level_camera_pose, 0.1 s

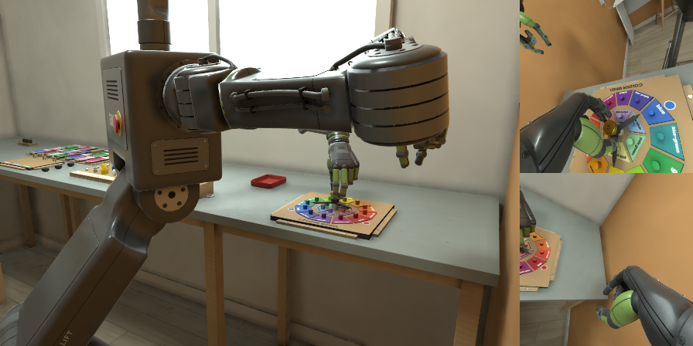R 297 151 740, 1 100 0, 87 -1 50, 13, tips 15 27 124, 15 67 125, 7 44 74, -10 40 66, -22 39 60. L 214 305 1045, 0 100 0, -5 0 100, 38, tips 15 -20 124, 24 -73 126, 6 -73 125, -10 -40 64, -21 -39 57. Base. Camera 372, 0 23 97, 100 0 0
R574538435501600500587499550013t500500500i500500500m500500500r500500500l500500500 L553576511500600500495500600038t500500500i500500500m500500500r500500500l500500500 B500500500

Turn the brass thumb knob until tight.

L553576511500600500456500590038t500500501r500500502l500500501
